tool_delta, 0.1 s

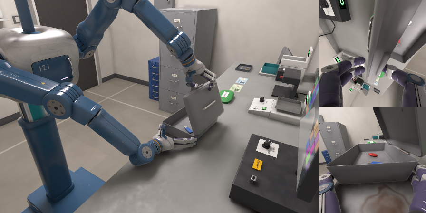R 88 532 733, 64 12 76, 76 1 -65, 126, tips 0 -90 136, 12 89 137, -12 87 138. L 200 352 812, 55 82 16, -76 41 50, 29, tips 0 21 136, 12 -24 138, -12 -24 138. Camera 556, 0 48 88, 100 -1 0

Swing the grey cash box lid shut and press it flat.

R500501500500500500500t500503502i500496502m500499501 L495528502500496493508t500505500i500496500m500496500
